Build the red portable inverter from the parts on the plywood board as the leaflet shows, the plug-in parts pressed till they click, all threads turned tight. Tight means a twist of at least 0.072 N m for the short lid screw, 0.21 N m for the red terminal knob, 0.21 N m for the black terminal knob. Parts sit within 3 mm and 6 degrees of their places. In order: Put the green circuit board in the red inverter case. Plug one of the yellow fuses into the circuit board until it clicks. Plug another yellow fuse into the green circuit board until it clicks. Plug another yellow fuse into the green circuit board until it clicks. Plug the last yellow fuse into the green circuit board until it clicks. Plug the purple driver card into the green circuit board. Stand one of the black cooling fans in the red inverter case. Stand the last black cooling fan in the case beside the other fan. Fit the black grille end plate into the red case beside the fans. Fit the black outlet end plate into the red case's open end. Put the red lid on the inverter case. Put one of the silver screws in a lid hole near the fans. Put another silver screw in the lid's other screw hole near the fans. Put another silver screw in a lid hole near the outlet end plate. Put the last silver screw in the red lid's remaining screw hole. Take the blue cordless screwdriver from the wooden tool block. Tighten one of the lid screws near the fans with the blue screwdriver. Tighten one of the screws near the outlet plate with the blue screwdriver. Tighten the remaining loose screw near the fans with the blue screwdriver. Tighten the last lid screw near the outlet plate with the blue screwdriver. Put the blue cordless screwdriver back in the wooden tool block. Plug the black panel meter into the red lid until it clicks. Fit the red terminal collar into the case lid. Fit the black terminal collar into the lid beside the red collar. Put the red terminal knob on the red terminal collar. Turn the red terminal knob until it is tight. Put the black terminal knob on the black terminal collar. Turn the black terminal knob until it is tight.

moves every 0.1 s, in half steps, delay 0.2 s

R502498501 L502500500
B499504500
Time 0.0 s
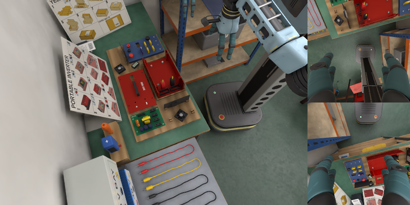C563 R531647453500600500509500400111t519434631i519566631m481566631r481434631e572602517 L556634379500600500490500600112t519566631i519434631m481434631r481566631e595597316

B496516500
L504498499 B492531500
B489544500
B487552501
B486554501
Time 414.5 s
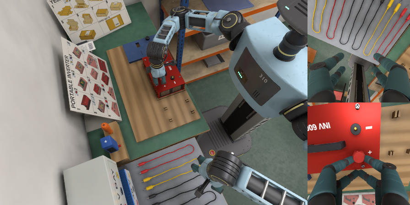C563 R494696379499600499526499403017t517484630i519517631m481505626r481494627e525659448 L538676264500600500428500569066t518541631i519459631m481459631r481541631e607628230

Rt501509497i499485494m500493496r500508496
Rt500500499i500500501m500501500r500501500
Rt500498500i500502500m500502500r500498500
Rt501496500i500504500m500503500r500496500
Rt501493500i500507499m500511501r500489501
Rt501493500i500507499m500514503r500487503
Rt501495500i500504500m500514503r500487503
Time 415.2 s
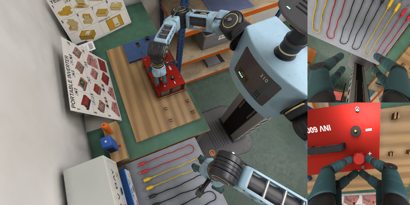C563 R495696380500600499525500403025t517479631i519521631m481508627r481491627e525659448 L538676264500600500428500569066t518541631i519459631m481459631r481541631e607628230

Rt501499501m500510503r500491503
Ri500499501r500494502
Ri500499500
Rm500502500
hold
Rm500501500r500499500
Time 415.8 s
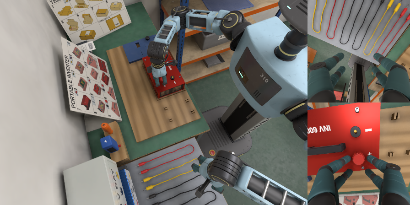C563 R495696379500600499526500403034t518475631i519525631m481524631r481476631e525659448 L538676264500600500428500569066t518541631i519459631m481459631r481541631e607628230

hold
R504500499500490500500
R506498499500472500500
R509498494500442500500
R512498489500410500500
R513500486500396500500
R512500489500402502500
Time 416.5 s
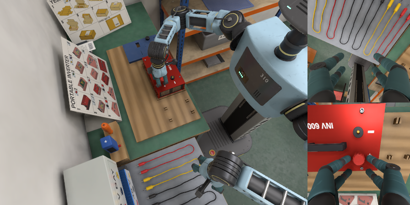C563 R496696379500600500539500408034t518475632i519525631m481525631r481475631e525659448 L538676264500600500428500569066t518541631i519459631m481459631r481541631e607628230

R511500493500428502500t500506500i500490500m500490500r500505500
R507498496500460500500
R504498499500484500500t500506500i500495500m500495500r500505500
Ri500501500m500496500r500505500
Rt500501499i500501500r500505500
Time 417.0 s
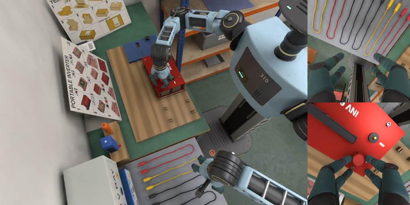C563 R498696377500600500586500449024t518479632i519519631m481517631r481479631e524659447 L538676264500600500428500569066t518541631i519459631m481459631r481541631e607628230

Rt500507497i500488496m500491497r500509497
Rt500518492i500471487m500476488r500524488
Rt500528486i500459475m500464476r500535477
R500498502500512500500t500529485i500458472m500469477r500531478
R499498504500534500500t500528486i500459474m500475482r500526483e498492500
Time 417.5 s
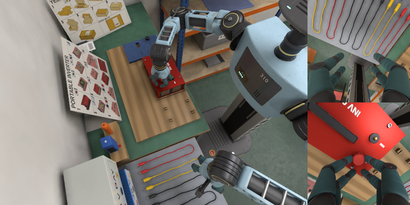C563 R498696377500600500586500449021t518481631i519518631m481509628r481489629e524659447 L538676264500600500428500569066t518541631i519459631m481459631r481541631e607628230

R496498507500554500500i500460474m500476483r500525483
R494498508500566500500t500527487i500461475r500524484
R494498510500566500500t501526487i500461476m500477484
R496498509500560500500t502525488i500462477r500523485
R498498507500546500500m500477485
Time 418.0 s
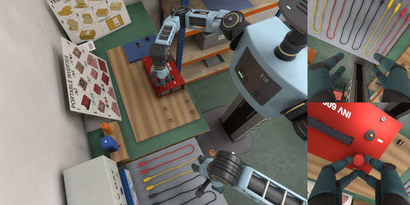C563 R497696377500600500571500429019t517482630i519517631m481504626r481494626e524658447 L538676264500600500428500569066t518541631i519459631m481459631r481541631e607628230

Rm500478485
Ri500462477r500522486
hold
hold
Rt501513496i500479492m500488494r500512494
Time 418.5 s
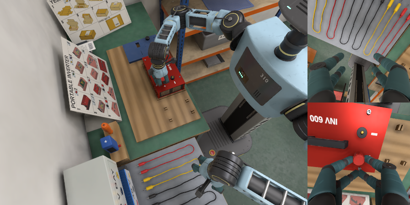C563 R496696379500600499548500412019t517482630i519518631m481504626r481494626e524658448 L538676264500600500428500569066t518541631i519459631m481459631r481541631e607628230

Rt499500500i500500501m500501500r500501500
Rt500498500i500502500m500502500r500498500
Rt500496500i500504500m500504500r500496500
Rt501494500i500506499m500511502r500490502
Rt501493500m500514503r500488503
Rt501497500m500514503r500488503
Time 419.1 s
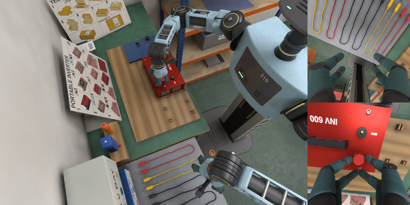C563 R496696379500600500547500412026t517479631i519521632m481507627r481491627e524658448 L538676264500600500428500569066t518541631i519459631m481459631r481541631e607628230

Rt501500500m500510502r500491502
R502492501m500507502r500494502
R502480501i500499500r500496501
R502468501i500499500
R502462501e490478494
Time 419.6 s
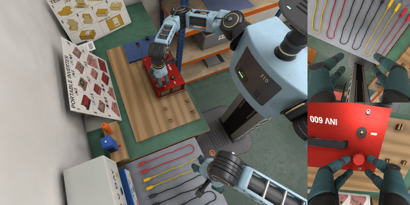C563 R496696379500600500547500412034t518475631i519526631m481523630r481477631e524658448 L538676264500600500428500569066t518541631i519459631m481459631r481541631e607628230

R501464506500496500500t500504500i500495500m500495500r500505500e494474501
R500466515500488500500m500495500r500505500
R494474534500468500500t500504500i500495500m500495500
R488484561500444500500t500504500i500496500m500497500r500503500
R483494581500424500500t500503499i500494498m500494498r500506498
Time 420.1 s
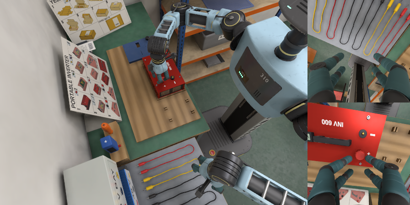C563 R496689380500600500550500414027t518478631i519521631m481521631r481480631e524654448 L538676264500600500428500569066t518541631i519459631m481459631r481541631e607628230

R482498591500414500500t500511496i500481493m500481493r500519493
R483500595500410500500t500503499i500494498m500494498r500506498
R481498596500410502500t500509498i500486495m500486495r500514495
R481498596502410501500t500495503i500509504m500510504r500490504
R482498593502410501500
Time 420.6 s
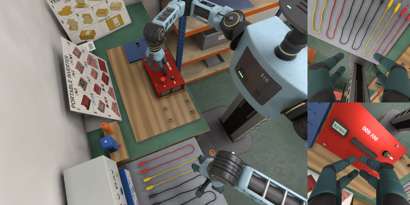C563 R492687397500600499589499455006t518486628i519509628m481509627r481492627e532648459 L538676264500600500428500569066t518541631i519459631m481459631r481541631e607628230

R482498593502410501500
R482498593500410500500
R482498593500410502500
R482498593500410502500
R482498593500410502500i500501500
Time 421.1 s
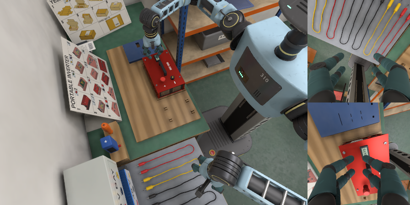C563 R487687417500600499598500520018t518482631i519517631m481518631r481483631e544640468 L538676264500600500428500569066t518541631i519459631m481459631r481541631e607628230

R482498593502410501500
R482500593502410501500
R482500593502410501500
R482498593500410500500
R482498593500410500500e509500504
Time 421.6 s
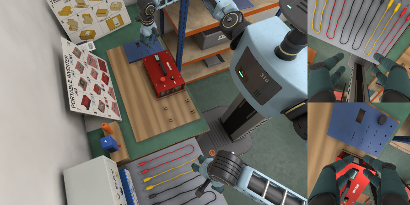C563 R483687438500600500565500576019t518482631i519518631m481518631r481482631e552634471 L538676264500600500428500569066t518541631i519459631m481459631r481541631e607628230

R482498593500408502500
R482500593500408502500
R486498576502426501500
R493500545502454501500
hold
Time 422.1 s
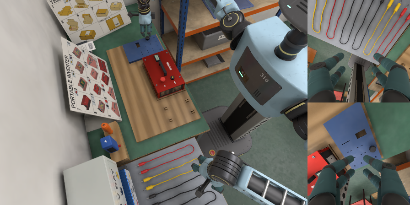C563 R478687460501600499498501600020t518482631i519518631m481518631r481482631e554633472 L538676264500600500428500569066t518541631i519459631m481459631r481541631e607628230

hold
hold
hold
hold
hold
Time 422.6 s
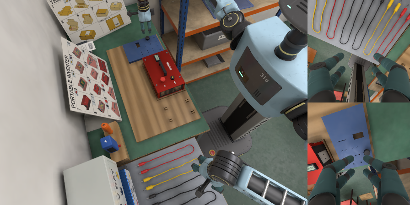C563 R478688462500600500489500599020t518482631i519518631m481518631r481482631e554633472 L538676264500600500428500569066t518541631i519459631m481459631r481541631e607628230

hold
R503496497
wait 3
R497510521500470500500
R494524541500446500500
R492548549500448500500
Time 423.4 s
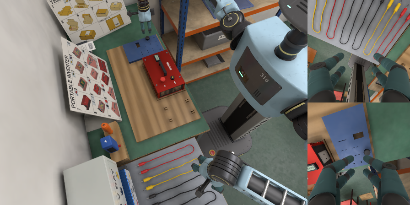C563 R478687461500600500489500599020t518482631i519518631m481518631r481482631e554633472 L538676264500600500428500569066t518541631i519459631m481459631r481541631e607628230

R493566539
R498570523
R500562510
R502544501
R504528499
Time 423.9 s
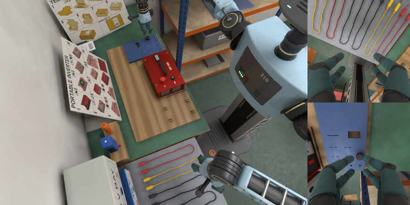C563 R476699470501600499464501593020t518482631i519518631m481518631r481482631e552635471 L538676264500600500428500569066t518541631i519459631m481459631r481541631e607628230

R504516499
hold
hold
hold
hold
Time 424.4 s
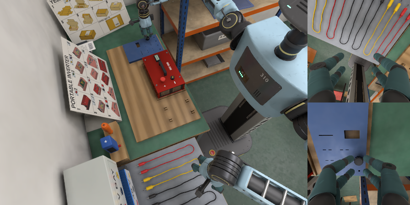C563 R476705470500600500464500593020t518482631i519518631m481518631r481482631e552635471 L538676264500600500428500569066t518541631i519459631m481459631r481541631e607628230

R502514500500498500500
R504530499
R504538499
R504534499
R502522500
R504512499t500505500i500494500m500495500r500505500
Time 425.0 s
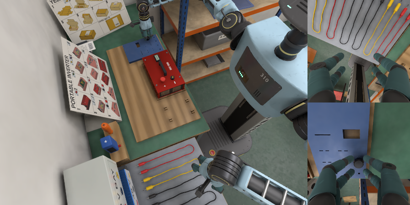C563 R477709470500600500464500593020t518482631i519518631m481518631r481482631e551636471 L538676264500600500428500569066t518541631i519459631m481459631r481541631e607628230

hold
R502500500t500505500m500494500r500505500
Rt500505500i500494500m500494500r500505500
Rt500505500i500494500m500494500r500505500
Rt500505500m500494500r500505500
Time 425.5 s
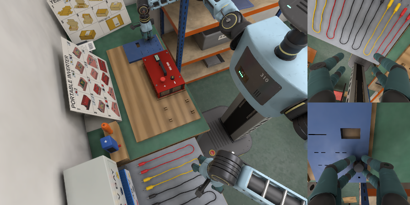C563 R477712470500600500464500593010t518486631i519513631m481514631r481486631e551637471 L538676264500600500428500569066t518541631i519459631m481459631r481541631e607628230

Rt500505500i500494500m500499500r500506500
Rt500502499i500498499m500498499r500502499
Rt500504498i500494497m500493497r500507497
Rt500506497i500490495m500488495r500510495
R504494499
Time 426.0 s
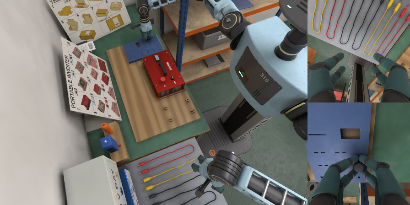C563 R476712470500600500463500593000t518492631i519507632m481511632r481490632e550637471 L538676264500600500428500569066t518541631i519459631m481459631r481541631e607628230

R504470499m500490496r500508496
R504440499i500491496
R504412499
R505398495500498500500
R510398481500490500500
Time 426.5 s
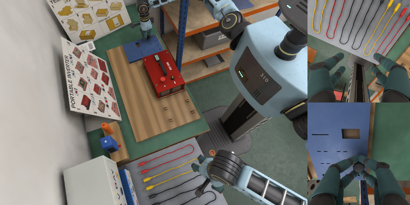C563 R477706470500600500463500593000t518493630i519506630m481506630r481493630e552635471 L538676264500600500428500569066t518541631i519459631m481459631r481541631e607628230

R517410461500476500500
R527436434500452500500
R535462411500430500500e516494504
R544482394500416498500
R548492385500412498500
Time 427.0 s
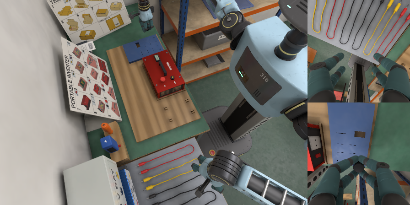C563 R479689464499600500452500588000t518493630i519506630m481506630r481493630e556631472 L538676264500600500428500569066t518541631i519459631m481459631r481541631e607628230

R549498383500412498500
R549500383500412498500
R549500383498410499500
R548500381498410499500
R548500381498410499500
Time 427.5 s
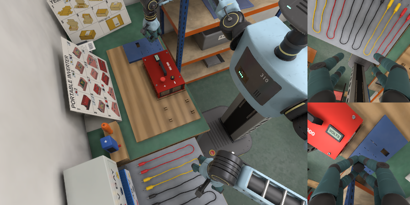C563 R488687441499600501410499543000t518493630i519506630m481506630r481493630e558631473 L538676264500600500428500569066t518541631i519459631m481459631r481541631e607628230

R548500381498410499500
R548500381498410499500
R548500381498410499500
R548500381500412498500
R548500385500414498500
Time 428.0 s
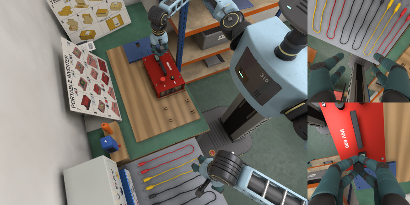C563 R497687416499600501402500478000t518493630i519506630m481506630r481493630e551635471 L538676264500600500428500569066t518541631i519459631m481459631r481541631e607628230

R540502403500426498500e428546452
R531506426498440499500e446532458
R522510455498464500500
R513514478
R506510492
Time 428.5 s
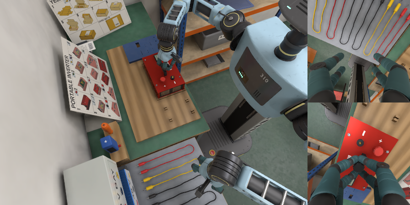C563 R506687393500600501431501427000t518493630i519506630m481506630r481493630e536646462 L538676264500600500428500569066t518541631i519459631m481459631r481541631e607628230

R502506500
R502502500
hold
hold
hold
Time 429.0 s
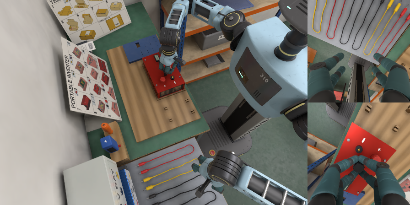C563 R507689390500600500437500422000t518493630i519506630m481506630r481493630e534647461 L538676264500600500428500569066t518541631i519459631m481459631r481541631e607628230

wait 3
R500500502
hold
hold
R502500501
hold
hold
R515498492
R524500482
R533502475
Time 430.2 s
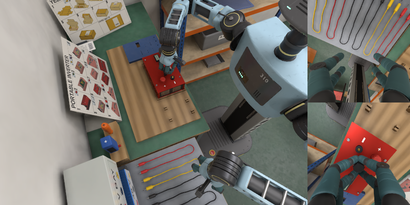C563 R507689390500600500437500423000t518493630i519506630m481506630r481493630e534647461 L538676264500600500428500569066t518541631i519459631m481459631r481541631e607628230

R533504475500500498500
R524506482
R514510490
R505514497
R502514501
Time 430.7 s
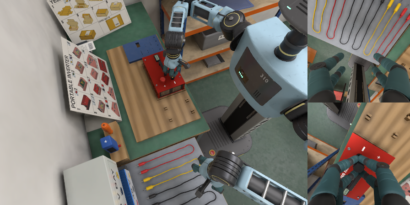C563 R513690386500600500437500422000t518493630i519506630m481506630r481493630e532649459 L538676264500600500428500569066t518541631i519459631m481459631r481541631e607628230

R502512501
R502510501
R502508500
R502508500
R502508500
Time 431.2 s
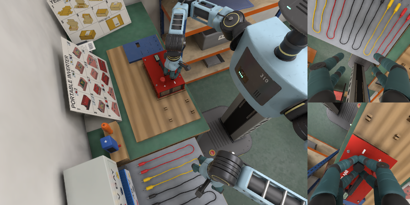C563 R513693386501600500437500423000t518493630i519506630m481506630r481493630e532650459 L538676264500600500428500569066t518541631i519459631m481459631r481541631e607628230

R502508501
R500508502
R500506502r500508497
R502504501
hold
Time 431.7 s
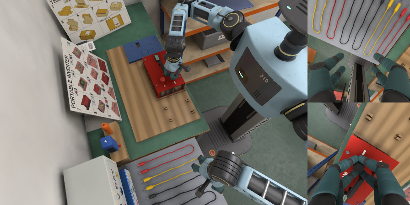C563 R513695386501600500437500423000t518493630i519506630m481506630r481493630e533650459 L538676264500600500428500569066t518541631i519459631m481459631r481541631e607628230

Rt500505498
hold
hold
R502500500500524500500t500508496i500487494m500487494r500512494
R502500500500550500500t500509496i500485493m500486493r500514493
R502500501500588500500m500485493
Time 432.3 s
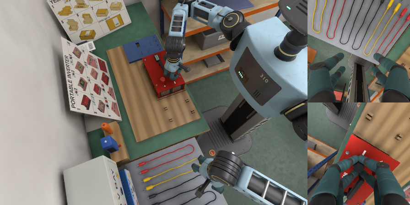C563 R513696386501600500436500423000t518494630i519506630m481506630r481494630e533650459 L538676264500600500428500569066t518541631i519459631m481459631r481541631e607628230

R502500501500616500500t500506497i500490495m500491496r500508496
R502498500500634500500t500507497i500489494m500491495r500509496
R502498500502642500500t500509496i500487493m500489494r500510495
R502498500502642500500i500485493m500487494r500512494
R502498500502642500500
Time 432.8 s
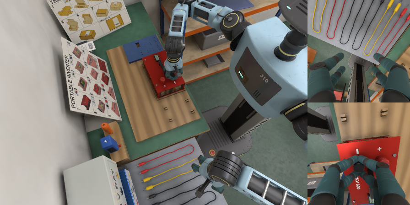C563 R513696386501600499401501485000t519493630i519505630m481504630r481496629e533650459 L538676264500600500428500569066t518541631i519459631m481459631r481541631e607628230

R502498501500642502500t500510496
R502498501500644502500i500485492m500488493
R502498501500644502500
R502498500500642500500m500488493
R502498500500642500500
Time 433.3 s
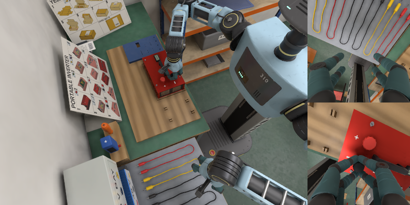C563 R513696386500600499439501579000t519494631i519505631m481503630r481497629e533651459 L538676264500600500428500569066t518541631i519459631m481459631r481541631e607628230

R504498499500642500500r500512494
R504498499502642500500t499508496m500487493
R502498500502642500500e495498495
R502498500500644500500
R502498500500644500500
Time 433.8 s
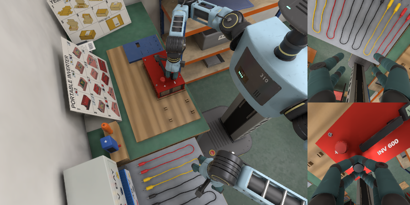C563 R513696386500600500539500592000t519496630i519502630m481503630r481497629e533652459 L538676264500600500428500569066t518541631i519459631m481459631r481541631e607628230

R502498500500644500500
R502498500500642500500
R502498500500642500500
R502498501500642500500
R502498501500642500500
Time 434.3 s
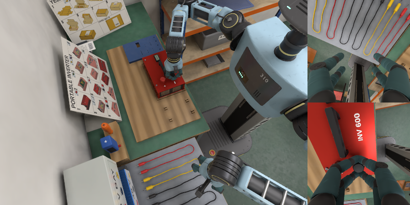C563 R513696386500600500600500500000t519496630i519502630m481503630r481497629e533651459 L538676264500600500428500569066t518541631i519459631m481459631r481541631e607628230

R502498501500642500500
R502498501500642498500
R502498501500640498500m500488493
R502498501500620498500t499504498i500493496m500493496r500506496
R502498501502594500500t499496500i500504500m500503500r500496500
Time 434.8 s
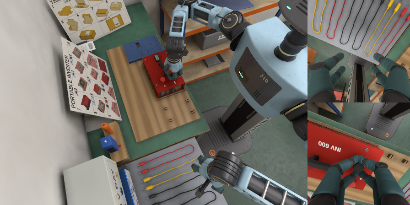C563 R513696385500600500558500418000t519496630i519502629m481503630r481497629e533652459 L538676264500600500428500569066t518541631i519459631m481459631r481541631e607628230

R502498501500556500500t499490501i500511501m500510501r500489501
Rt500489502i500513502m500511502r500489502
Rt500490502i500513502m500511502r500488502
Rt500496501m500507501
Rt500499500i500502500m500502500r500498500
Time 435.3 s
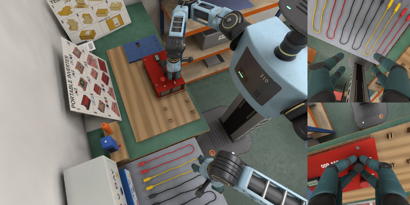C563 R513696386500600500508500400011t519486631i519513631m481513631r481487631e533652459 L538676264500600500428500569066t518541631i519459631m481459631r481541631e607628230

R502498500500496500500t500501500i500499500r500501500
R502498500500476500500
R502498501500448500500m500499500
R502500501500408500500i500499500
R502500501500378500500
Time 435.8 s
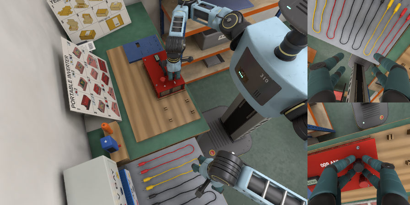C563 R513696386500600500520500402013t519485631i519515631m481515631r481485631e533652459 L538676264500600500428500569066t518541631i519459631m481459631r481541631e607628230

R502500500500358500500e498496500
R502498500500352500500
R502498500500350502500
R502498501499350502500
R502500501498350500500
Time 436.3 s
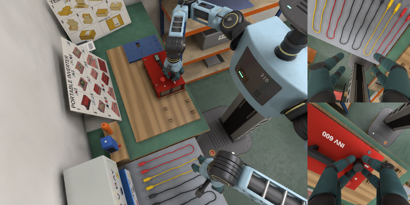C563 R513696386501600500588499453013t519485631i519514631m481515631r481485631e533652459 L538676264500600500428500569066t518541631i519459631m481459631r481541631e607628230

R502500501500350500500
R502500501500350500500
R500498500500350500500
R500498500498352500500
R502498500498352500500
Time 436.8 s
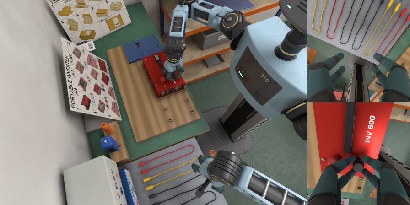C563 R513696386501600500574500568013t519485631i519514631m481515631r481485631e533652459 L538676264500600500428500569066t518541631i519459631m481459631r481541631e607628230

R502500501498352500500
R502500501500350502500
R502500501500350502500
R502498501498350500500
R502498501498350500500
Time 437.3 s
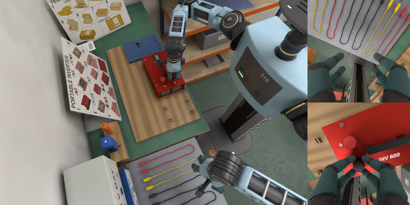C563 R513696386500600500483500599013t519485631i519514631m481515631r481485631e533652459 L538676264500600500428500569066t518541631i519459631m481459631r481541631e607628230

R502498501500350500500e498492500
R502500500500350500500
R502500500500350500500
R500500500500350500500
R500498502500350500500t500506500i500495500m500494500r500505500
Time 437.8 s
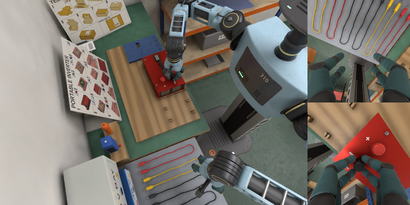C563 R513696386500600500401500517013t519485631i519514631m481515631r481485631e533651459 L538676264500600500428500569066t518541631i519459631m481459631r481541631e607628230

R502498501500350500500
R502498501500356498500t500506500i500495500r500505500
R502500500500376500500t500506500i500495500m500497500r500505500
R502500500500408500500t500505500i500499500m500501500r500505500
R502500500500466500500i500501500m500501500r500505500
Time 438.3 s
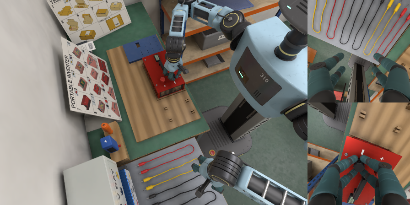C563 R513696386500600500432500427002t519491632i519510631m481509631r481490631e533651459 L538676264500600500428500569066t518541631i519459631m481459631r481541631e607628230

R502498500500524500500t500507497i500490496m500490496r500509496
R502498500500582500500t500517490i500473485m500474485r500524485
R502500500500620500500t500526482i500461472m500461472r500536472
R502498500500642500500t500527480i500461468m500463469r500536469
R504498501500650500500t499525482i500464470m500465470r500534471
